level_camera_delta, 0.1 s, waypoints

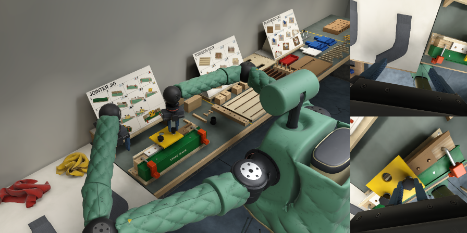R -41 1111 1467, 0 100 0, 95 0 30, 28. L -278 992 1137, 0 100 0, 72 0 70, 110. Base. Camera 1264, -2 58 82, 100 3 0

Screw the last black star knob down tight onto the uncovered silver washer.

R501503500500569500486 L500500500500500500500 B500500500
